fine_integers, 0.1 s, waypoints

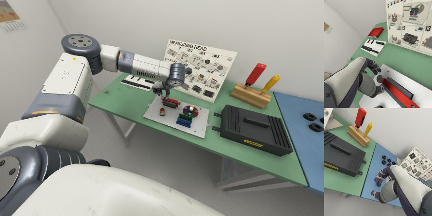R 395 -456 187, 0 0 -100, 98 -21 0, 28, tips 15 26 125, 24 68 125, 7 68 125, -10 40 66, -21 40 60. L 561 210 72, 1 -1 -100, -48 -88 0, 38, tips 15 -21 124, 24 -73 125, 7 -73 125, -10 -40 66, -21 -39 59. Base. Head 23 49. Camera 122 30 508, 60 26 -76, 39 -92 0
39489,-45617,18729,-24372,-19768,-4,2751,1546,2575,12484,2378,6825,12522,662,6827,12529,-955,4032,6616,-2113,3953,5950,56052,20954,7218,30406,-7758,170,3784,1546,-2052,12408,2413,-7330,12539,656,-7342,12521,-987,-4017,6623,-2148,-3886,5947,0,0,0,4006,8562

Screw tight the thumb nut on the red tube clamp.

39484,-45592,18740,-24369,-19771,-24,2742,1507,2554,12482,2376,6830,12520,666,6825,12526,-957,4037,6618,-2095,3952,5961,55646,21018,7151,30925,-5678,59,3781,1542,-2064,12407,2410,-7375,12541,677,-7418,12563,-996,-4029,6569,-2147,-3894,5960,3,-15,-10,3977,8562
